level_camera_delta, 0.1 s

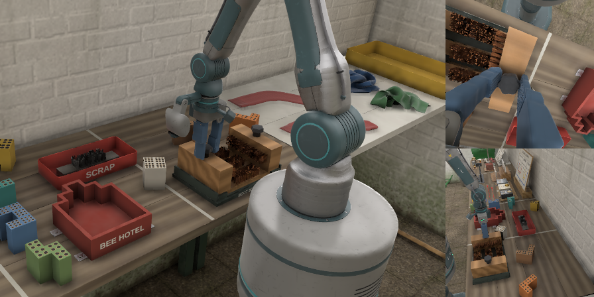R 16 719 1273, -1 100 -3, -69 -3 -73, 34. Base. Camera 843, 5 48 88, 99 -11 0

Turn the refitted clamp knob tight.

R495498510503561499490 B500500500
